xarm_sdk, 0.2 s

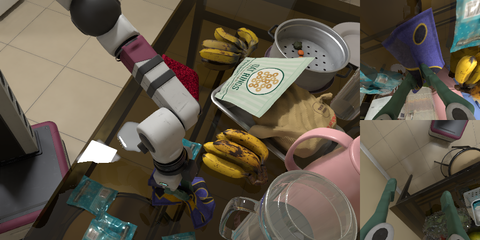R 562 -212 980, 0 0 -100, 0 100 0, 100. L 484 455 784, 26 23 -94, -67 75 0, 2. Camera 693 277 1459, -48 30 -83, 40 91 10
right.set_servo_cartesian([562.4, -211.9, 980.3, -180.0, -0.1, -180.0])
right.set_gripper_position(850)
left.set_servo_cartesian([484.3, 454.6, 783.9, -179.9, 20.4, -138.3])
left.set_gripper_position(19)

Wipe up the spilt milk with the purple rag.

right.set_servo_cartesian([561.8, -211.9, 980.8, -180.0, 0.0, -180.0])
left.set_servo_cartesian([477.7, 452.4, 812.7, -179.8, 19.9, -138.2])
left.set_gripper_position(48)
